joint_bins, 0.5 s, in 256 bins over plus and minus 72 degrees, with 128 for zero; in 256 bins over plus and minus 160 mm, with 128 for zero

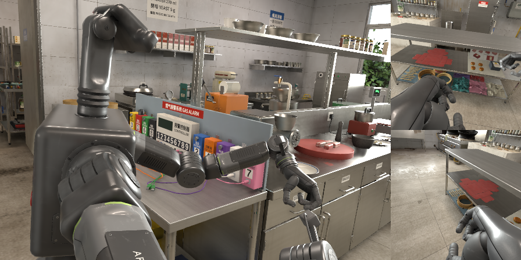R joints 40 81 -48 124 46 -47 90, 466 -311 84, 21 45 -87, 90 -43 0, 10, tips 18 29 106, 17 65 108, 7 43 74, -10 40 66, -21 40 59. L joints 65 4 -24 55 73 -86 -4, 580 -20 138, -47 -47 -75, -70 71 -1, 10, tips 17 -29 107, 17 -65 108, 6 -43 75, -10 -40 67, -22 -39 59. Torso joints 249. Base. Camera 26 -678 526, 32 92 -21, 95 -31 6

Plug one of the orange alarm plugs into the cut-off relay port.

128 128 128 127 129 130 127 27 128 128 128 128 128 128 128 128 128 128 128 128 128 128 128 129 127 128 127 128 128 128 27 128 128 128 128 128 128 128 128 128 128 128 128 128 128 128 128 80 220 139
